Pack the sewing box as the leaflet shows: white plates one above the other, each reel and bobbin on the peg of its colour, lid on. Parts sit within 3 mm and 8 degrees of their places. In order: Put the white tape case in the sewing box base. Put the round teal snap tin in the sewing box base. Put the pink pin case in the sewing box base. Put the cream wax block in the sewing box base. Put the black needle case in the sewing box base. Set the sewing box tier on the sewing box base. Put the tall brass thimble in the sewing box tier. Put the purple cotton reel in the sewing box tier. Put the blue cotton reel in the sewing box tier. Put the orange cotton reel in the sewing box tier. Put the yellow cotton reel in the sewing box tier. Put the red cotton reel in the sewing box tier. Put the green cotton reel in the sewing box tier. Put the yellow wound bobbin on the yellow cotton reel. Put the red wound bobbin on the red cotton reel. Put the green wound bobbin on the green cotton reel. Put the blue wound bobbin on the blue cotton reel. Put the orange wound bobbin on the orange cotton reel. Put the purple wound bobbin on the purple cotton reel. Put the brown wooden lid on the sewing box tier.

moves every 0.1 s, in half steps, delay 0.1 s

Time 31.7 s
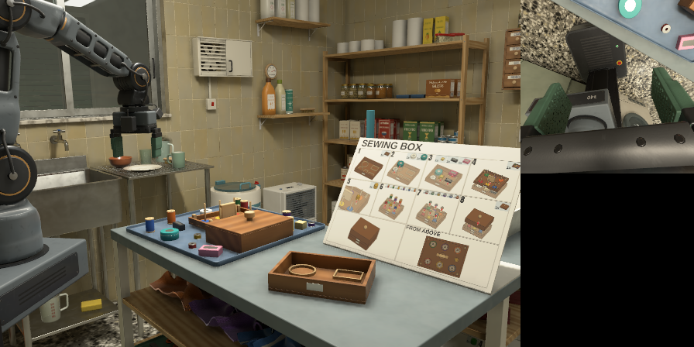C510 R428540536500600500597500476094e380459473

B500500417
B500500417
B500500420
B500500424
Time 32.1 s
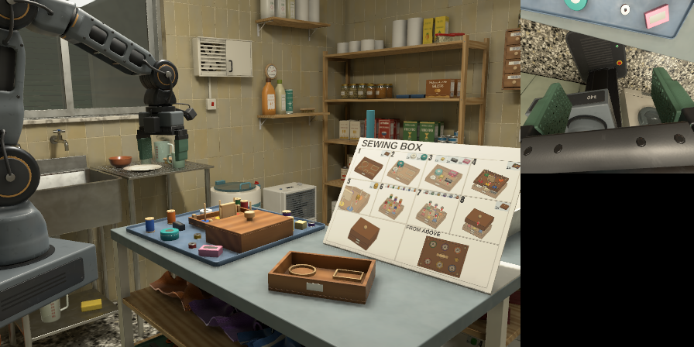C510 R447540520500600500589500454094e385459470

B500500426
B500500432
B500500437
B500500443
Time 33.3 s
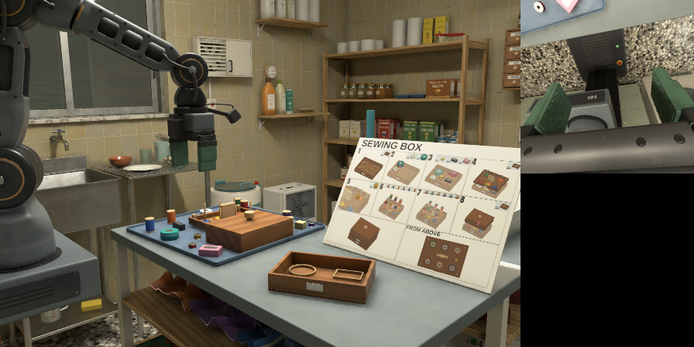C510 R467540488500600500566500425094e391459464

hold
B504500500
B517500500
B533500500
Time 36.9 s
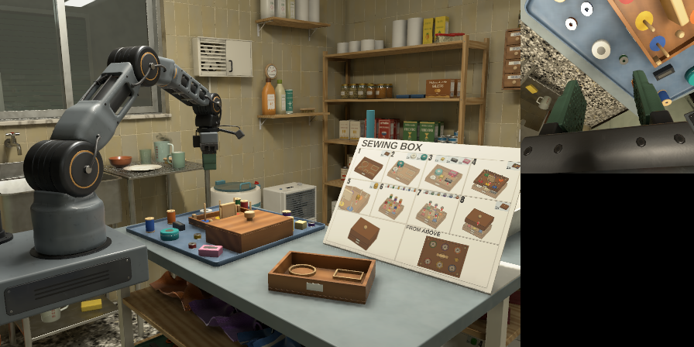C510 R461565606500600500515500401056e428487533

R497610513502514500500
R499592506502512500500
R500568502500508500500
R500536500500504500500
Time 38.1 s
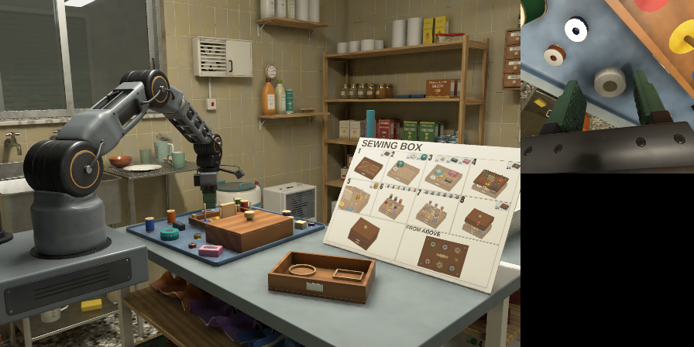C510 R460592607500600500506500400056e431499541

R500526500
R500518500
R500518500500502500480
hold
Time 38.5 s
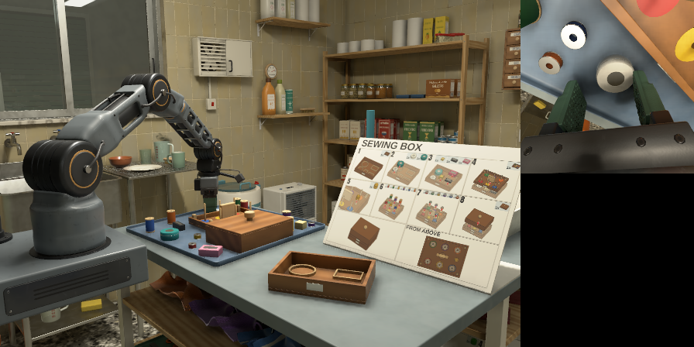C510 R460594607501600499506499400056e431500541

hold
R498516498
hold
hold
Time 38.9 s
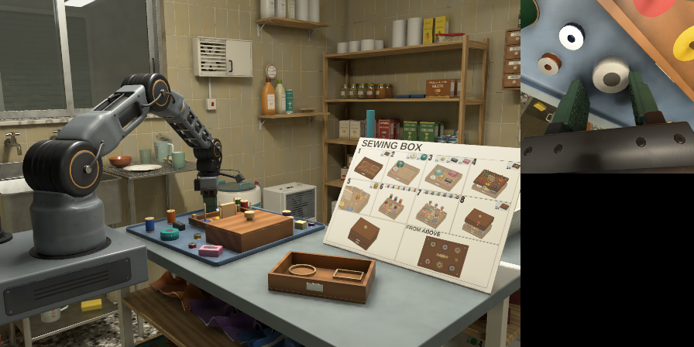C510 R460594607501600499505499400039e431500541

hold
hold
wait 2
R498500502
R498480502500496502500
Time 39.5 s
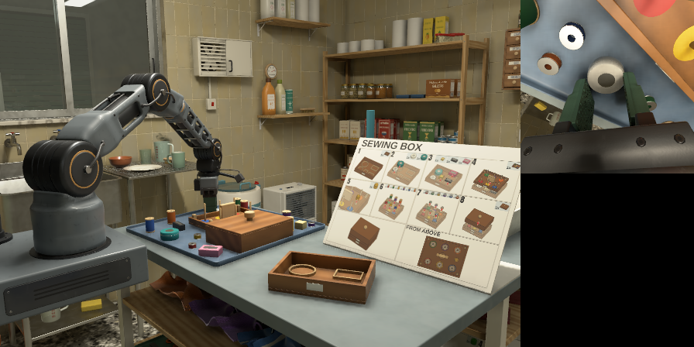C510 R460594607501600499505499400036e430500541

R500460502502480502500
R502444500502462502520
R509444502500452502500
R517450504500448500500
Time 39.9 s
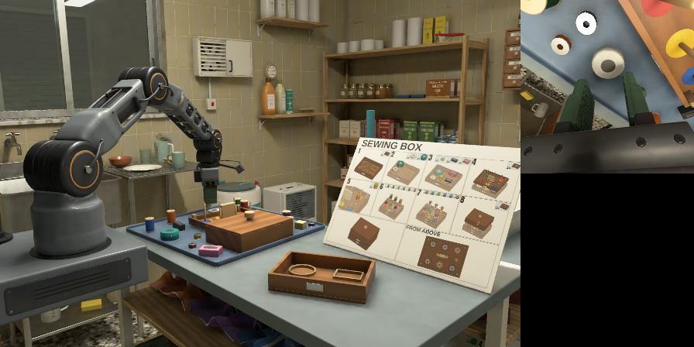C510 R461584608500600500529500404036e430495539

R526480507500448500500
R530508508500452500500
R522528506498460500500
R509528502500472500500
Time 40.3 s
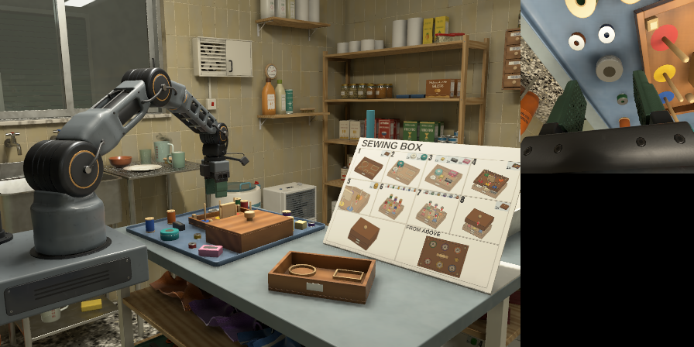C510 R466584609500600500560500420056e432499539

R502518500500484500500
hold
hold
hold
R498512502
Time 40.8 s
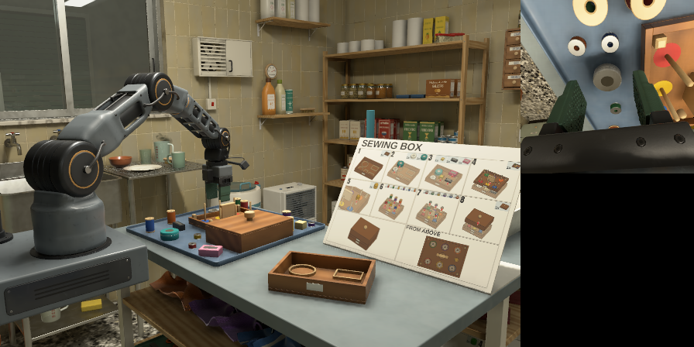C510 R466586609500600500566500425056e433500540

R498526502
R498536502
R500534502
R500532500
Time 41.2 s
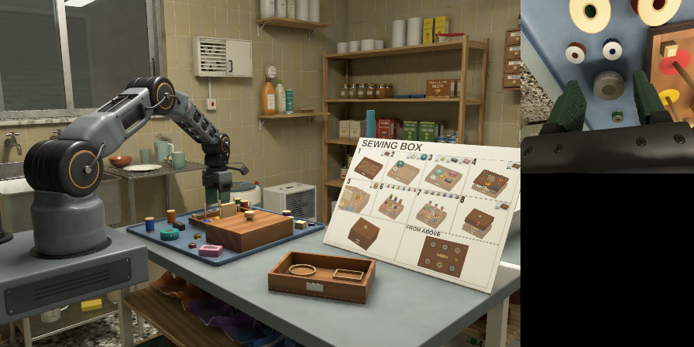C510 R466592609500600500566500424056e433503542

R500528500
R500516500
hold
hold
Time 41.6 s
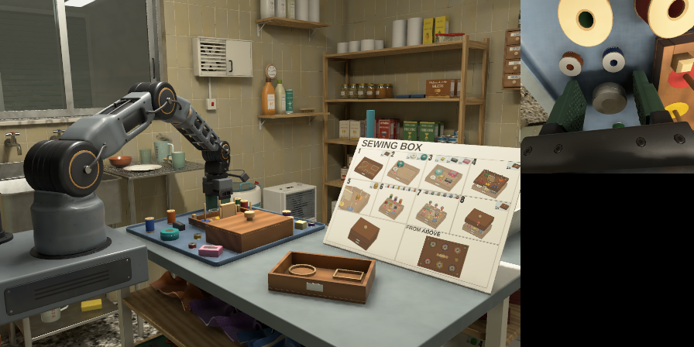C510 R466596609500600500565500424056e434505543

R500500500500500500480
hold
hold
hold
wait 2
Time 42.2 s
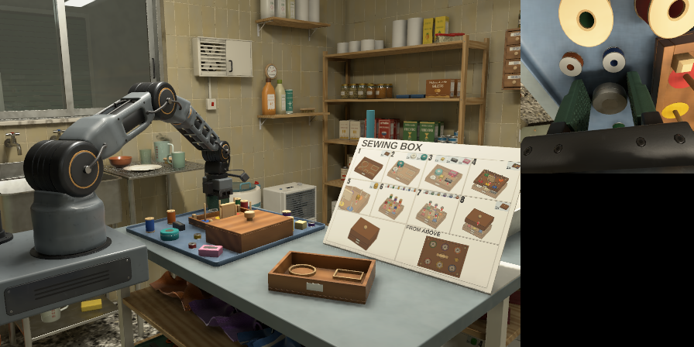C510 R466596609500600500565500424039e434505543

hold
hold
R500476500
R501448496
R506424482500502500500
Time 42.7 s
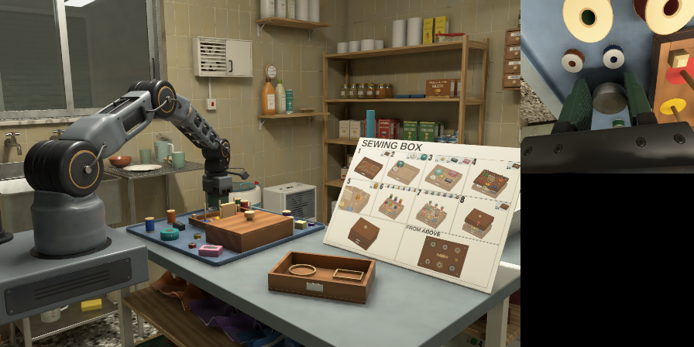C510 R466591609500600500566500424039e433502541

R514414462500504500500
R525426435500506500500
R533446413500506500500
R536466402500504500500
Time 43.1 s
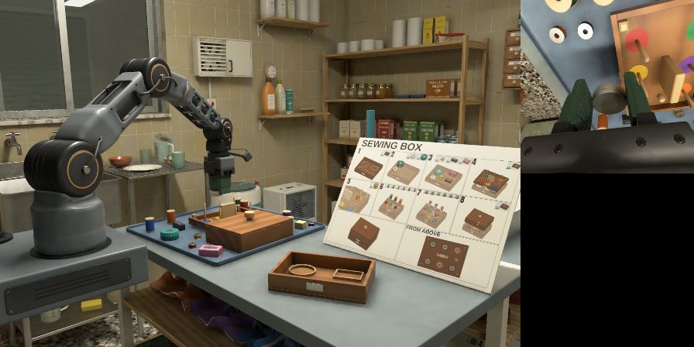C510 R471576597500600500563500422039e433488531

R539478396500504500500
R541490393498506500500
R541496393498506500500
R541500395498504500500
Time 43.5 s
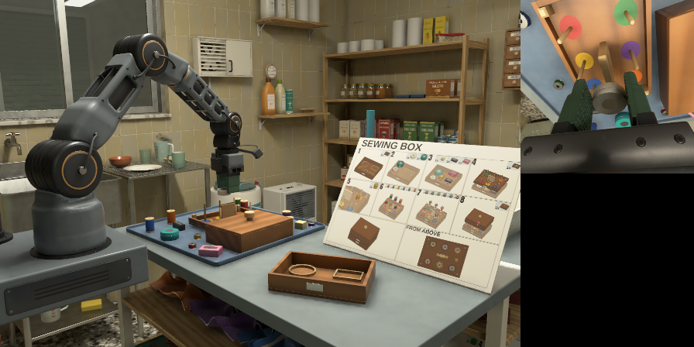C510 R480573574500600500560500420039e434478518

R541500395500504500500
R541500395500506500500
R541500393498506500500
R539500396498504500500
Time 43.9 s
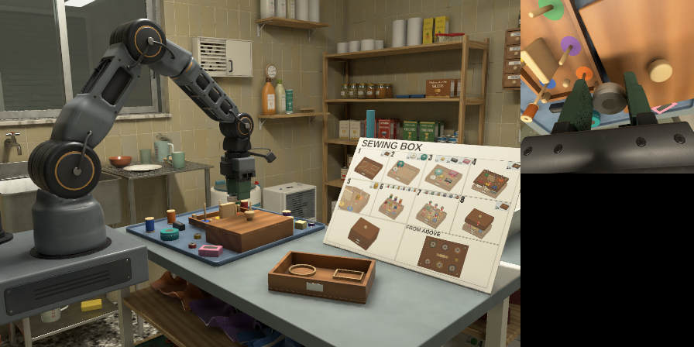C510 R488573552500600500557500418039e436473507

R541502393500504500500
R541500393500506500500
R541500393498506500500
R541500395498504500500
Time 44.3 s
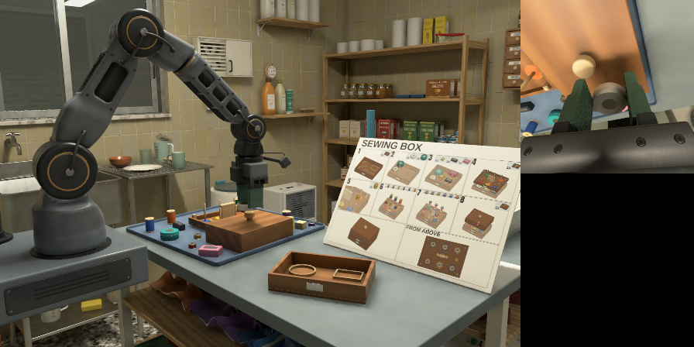C510 R497573529500600501554501416039e438470497

R541500395498504500500
R541500395500506500500
R541500395500506500500
R541502395498504498500
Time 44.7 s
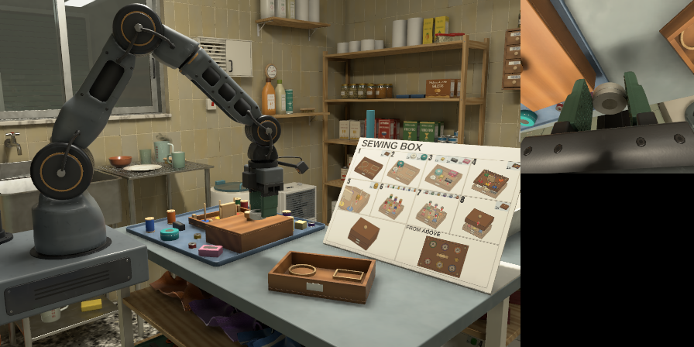C510 R506573506500600501550501414039e441470488

R541504395498504498500
R541510395498506500500
R541518395500506500500
R540532401500504500500
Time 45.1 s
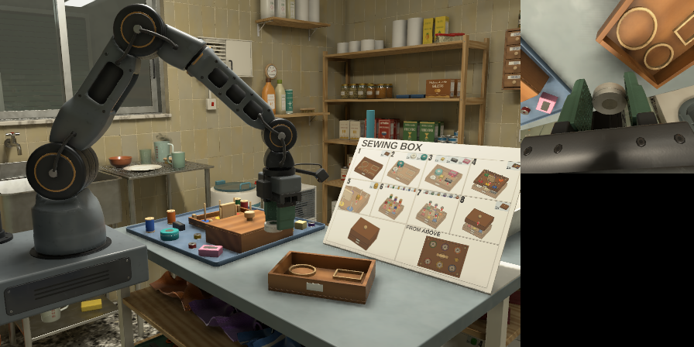C510 R514575484500600501547501412039e447473480

R536544410498504500500
R526554439498504500500
R514552468
R506534489500502498500
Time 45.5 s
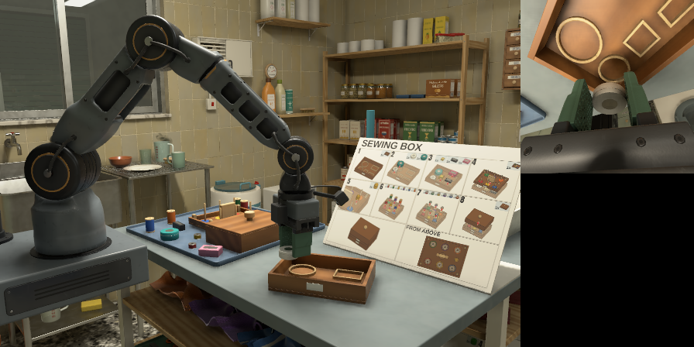C510 R519585470499600500545501411039e455480474

hold
R500502500
hold
hold
R502504502
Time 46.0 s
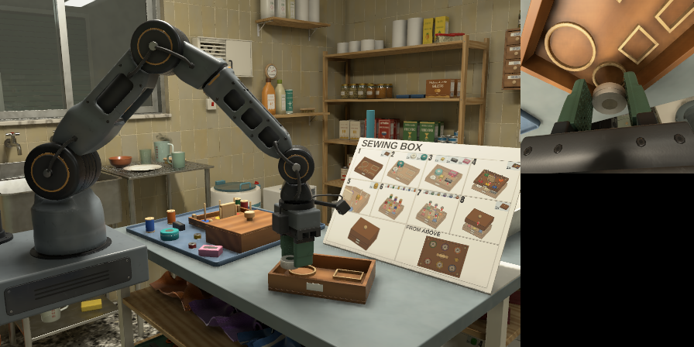C510 R520587470500600500545500411039e456481474

R502510502500500498500
R502518500
R502524500
R500526500
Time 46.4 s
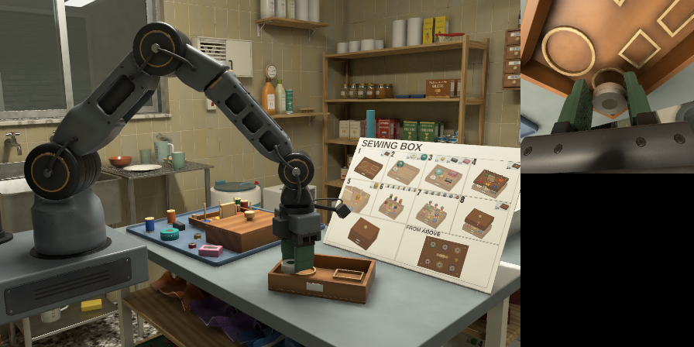C510 R520590470501600500545500411039e458482474

R500524500
R500518500
R500514500
R500512500
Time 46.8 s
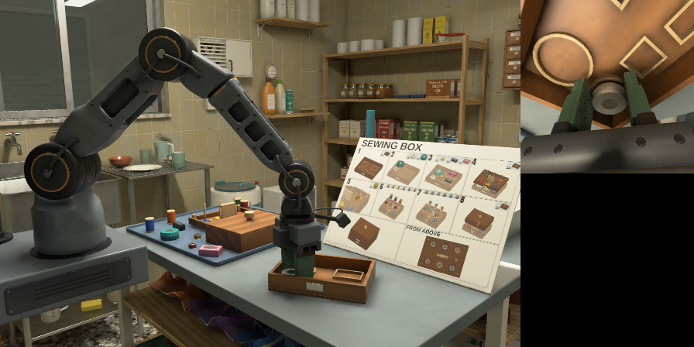C510 R520594470501600500545500411039e460484474

R500510500
hold
hold
R500502500500500500503
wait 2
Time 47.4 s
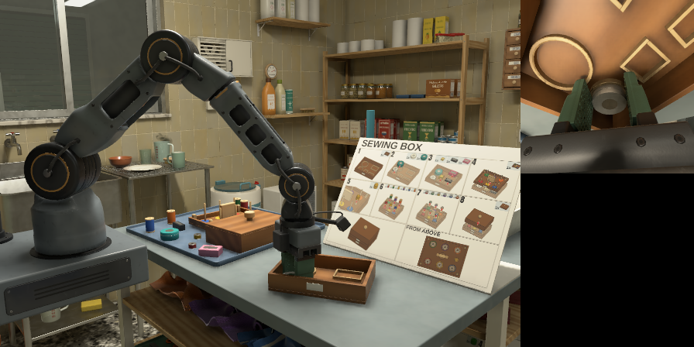C510 R520596470501600500545500411039e461485474

hold
hold
hold
hold
R500478500
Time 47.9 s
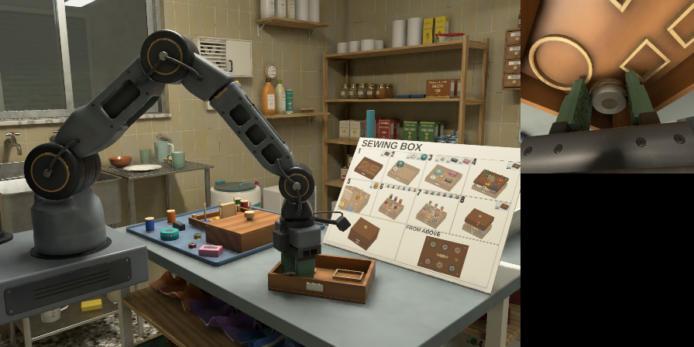C510 R520596470501600500545500411042e461485474

R500452502
R495424505500494500500
R484412514498488502524
R461428537498478502500
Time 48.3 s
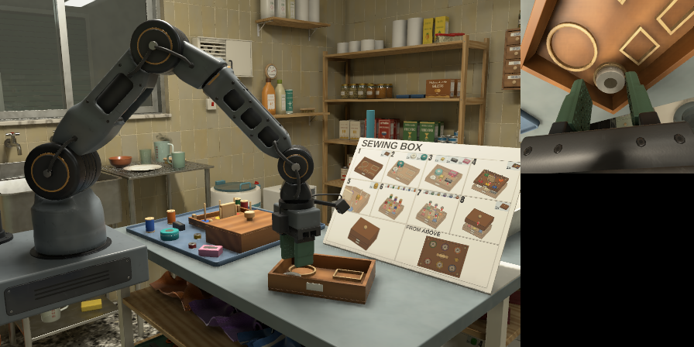C510 R519581471500600500548500412042e453478475

R435456561497470505500
R421480572497466505500
R418490575497464505500
R418496575497464505500
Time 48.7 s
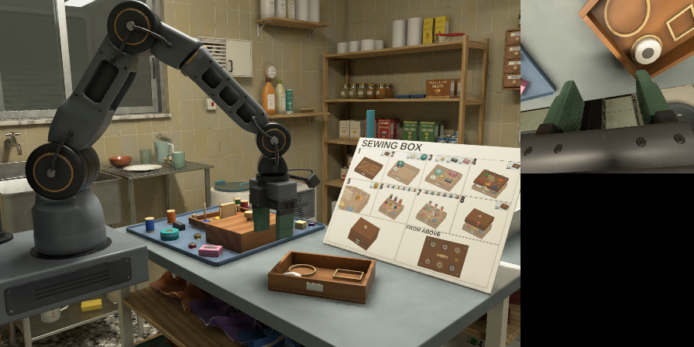C510 R504575485498600497568499426066e441469481

R418500575497464505500
R418502575497464505500
R418502575497464505500
R418500575497464503500
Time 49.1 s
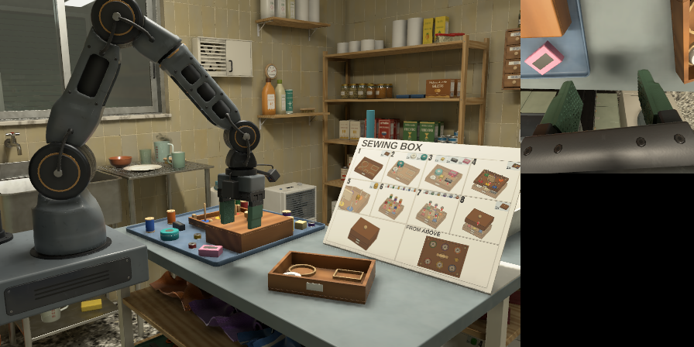C510 R486575501497600494585499447066e431465487

R420500574497466503500
R420500574497466503500
R420502574497464503500
R418502575497464503500
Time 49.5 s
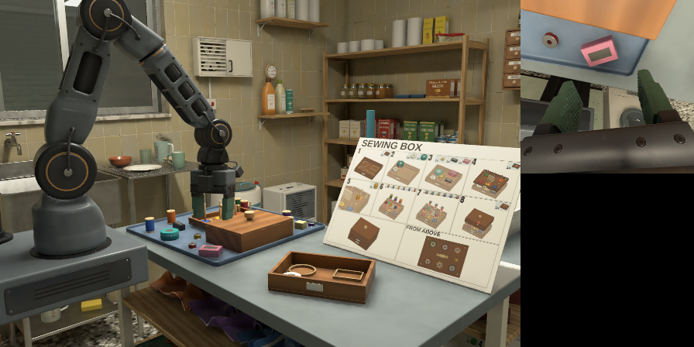C510 R469575517498599490596499471066e422463491

R420502574497466503500
R420504576495464503500
R420510576495464503500
R424520574497466503500
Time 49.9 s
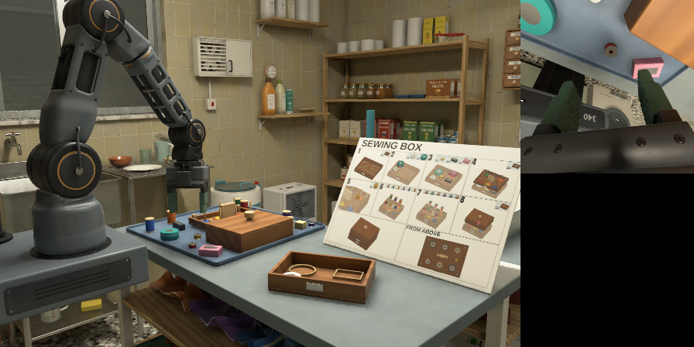C510 R451576533500599485600499496066e417463496

R429530568498466500500
R449542550498472500500
R467546529498480500500
R486530513498488502500
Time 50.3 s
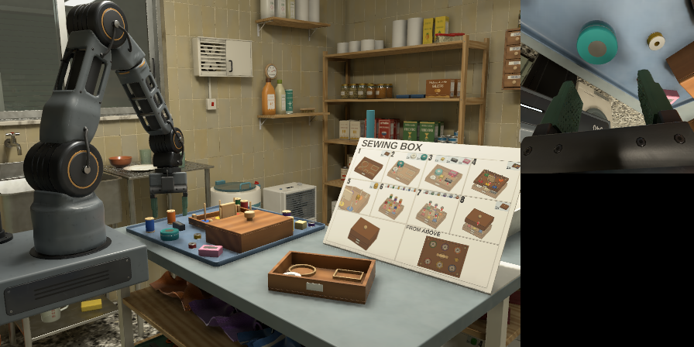C510 R440584544503598483599500517066e416466507

R497510505500496502500
hold
hold
R500514502
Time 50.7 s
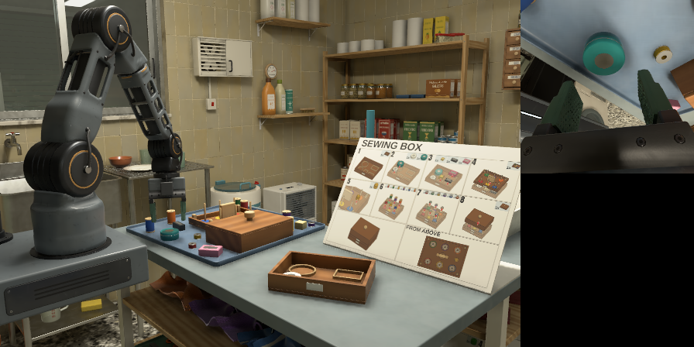C510 R440585544503598483598500518066e417466508

R500526502
R500532502
R500530500
R500528500
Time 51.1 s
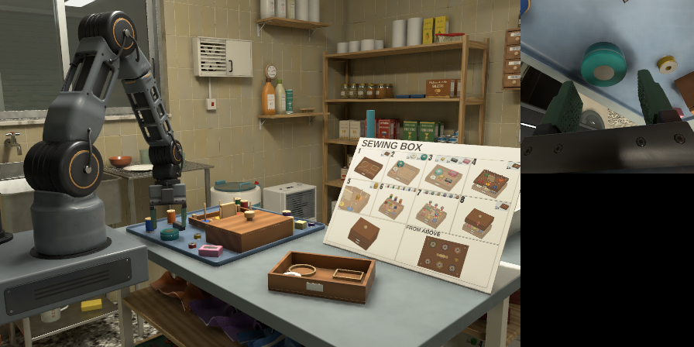C510 R440591544503598483598500519066e419469513

R500524500
R500514500
hold
hold
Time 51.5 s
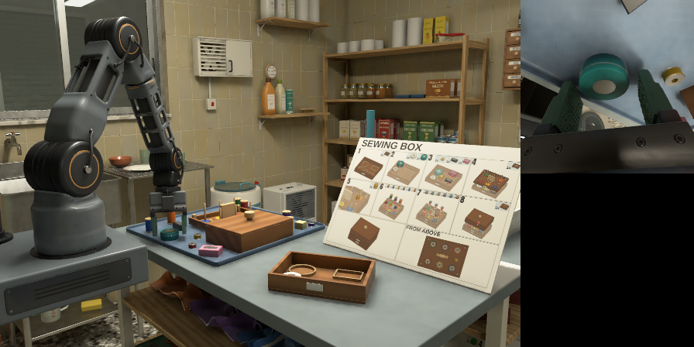C510 R440594544503598483598500518066e420471516

R500500500500500500480
hold
hold
hold
hold
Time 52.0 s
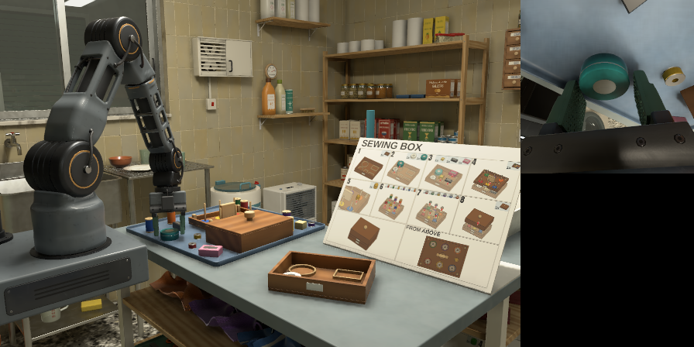C510 R440594544503598483598500518050e420471516

hold
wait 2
R502476500
R505450495
R522430481500498500500
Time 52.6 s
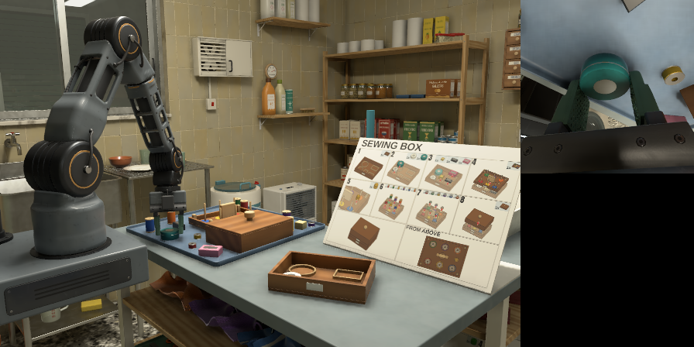C510 R440591544503599483598500519049e419468512

R545426464
R569438448500496500500
R581456438
R586476433498496498500
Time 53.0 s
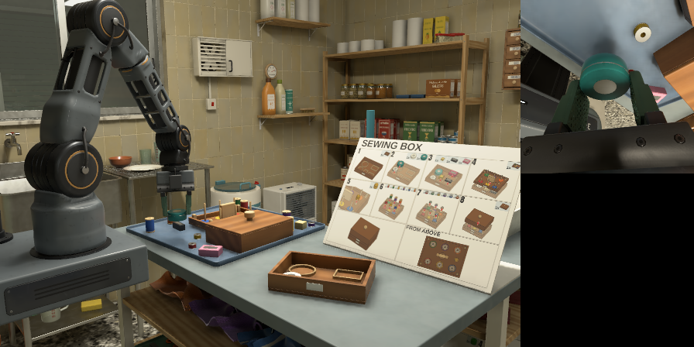C510 R451577536503599484598500521049e417463498

R590486432
R591494429500496498500
R593498429
R591502429498496498500
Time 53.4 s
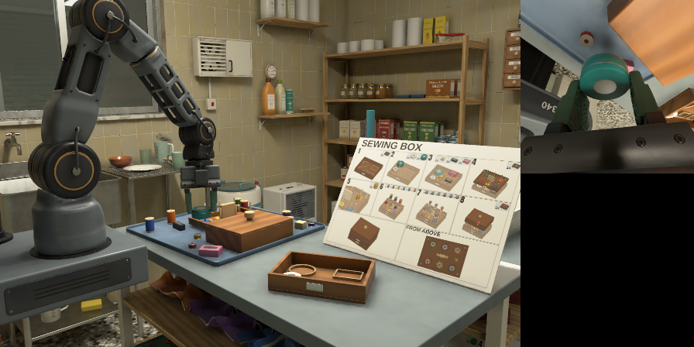C510 R470574521504599484597500523049e423463493

R593502429498496498500
R593500429
R591500429500496498500
R591502429
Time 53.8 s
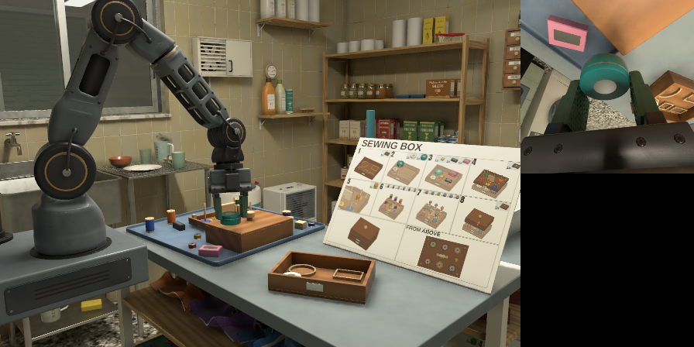C510 R489574506504599483597500525049e432466490

R593502429500496500500
R593504429
R591510429500496498500
R590520432
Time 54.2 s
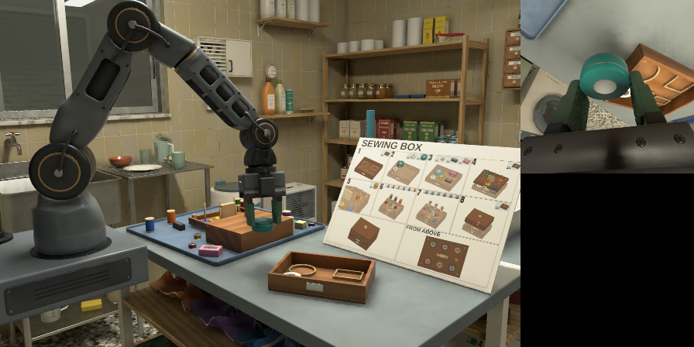C510 R508575491504599484596500528049e444472486

R585530437498496498500
R563542452
R537548472
R516532488
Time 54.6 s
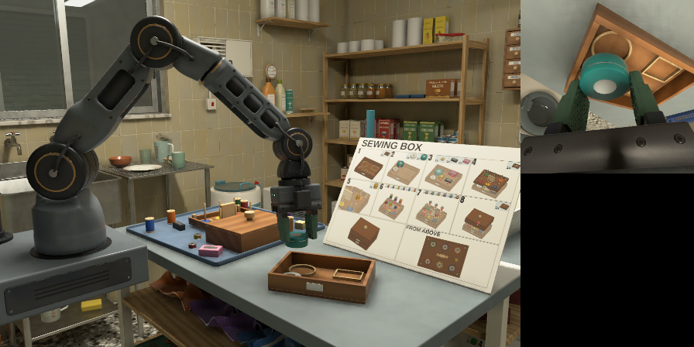C510 R523581479505598483595500530049e456480482

hold
hold
hold
R500506500
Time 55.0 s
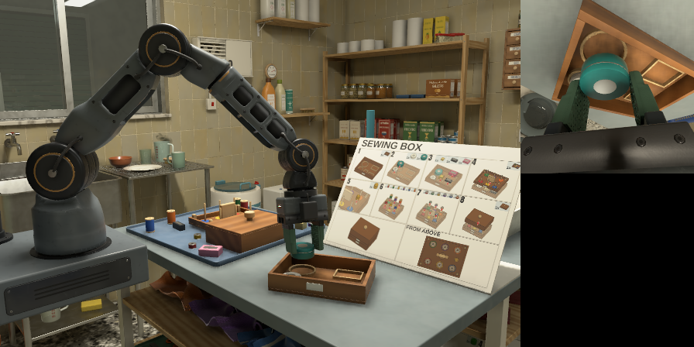C510 R525584479506598483595500530049e457481482

R500512500502498500500
R500520500
R500526500
R500528500
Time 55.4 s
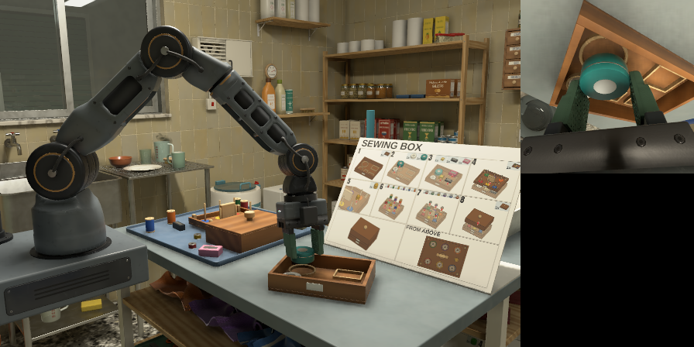C510 R525588479506599484595499531049e458483482

R500524500
R500516500
R500512500
R500510500
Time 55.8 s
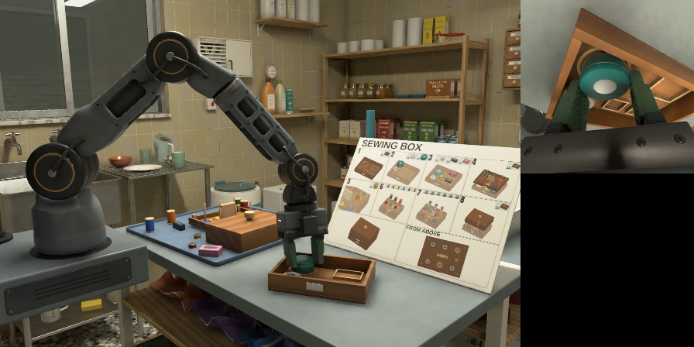C510 R525592479506599484595499531049e460485482

R500510500
hold
hold
hold
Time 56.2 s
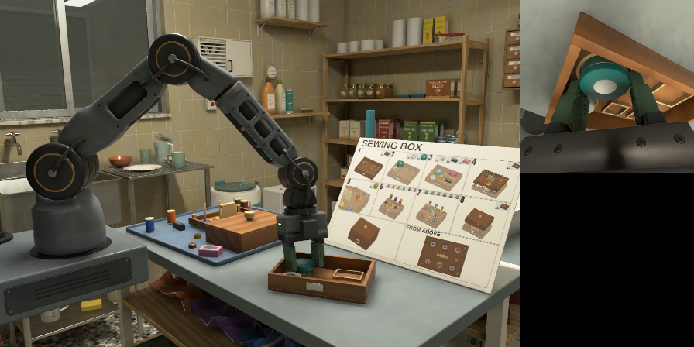C510 R525594479506599484595499531049e461485482

R500500500500500500510
R500500500500500500504
hold
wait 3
R500478500
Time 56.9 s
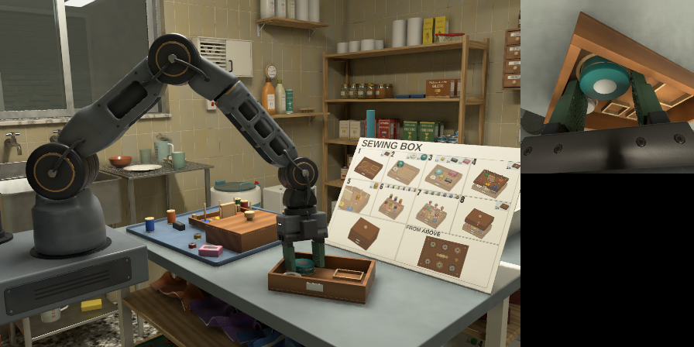C510 R525594479506599484595499531053e461485482

R497454503500502502500
R479432515502510502500
R455430530504520501513
R432442543507524503500
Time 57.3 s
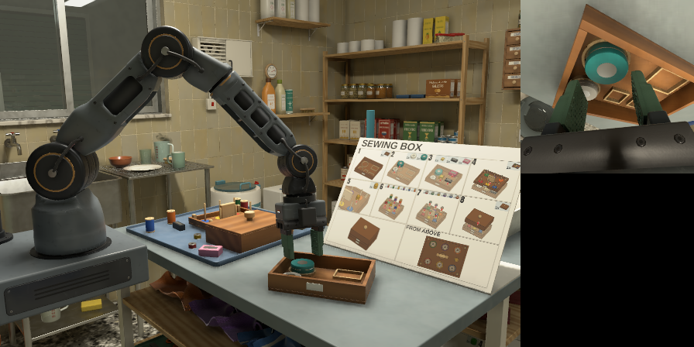C510 R522583481505599485597499526053e453478483

R417464553509524502500
R410480558509524502500
R407490561509524502500
R407496561509524502500
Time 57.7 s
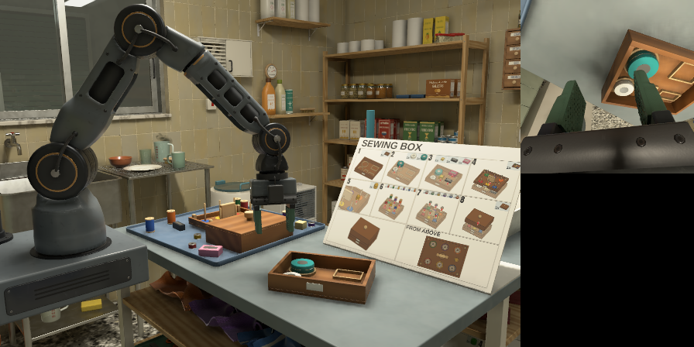C510 R504576492502599490600499508066e440469486

R407500561508524500500
R405502561508524500500
R404504559508524500500
R410516558508524500500
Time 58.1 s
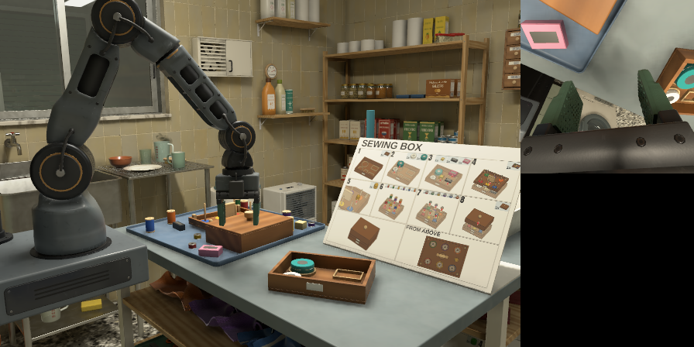C510 R484576505501600496600499491066e428464488

R419530552506522501500
R450544533504516501500
R480550512504508501500
R497536503
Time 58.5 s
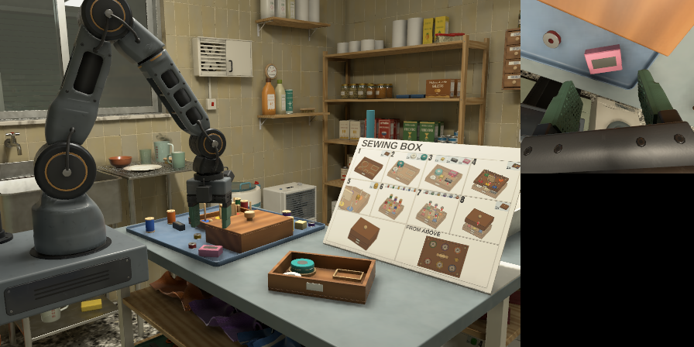C510 R471583514501600499597499477066e428464491

hold
hold
hold
R502514500
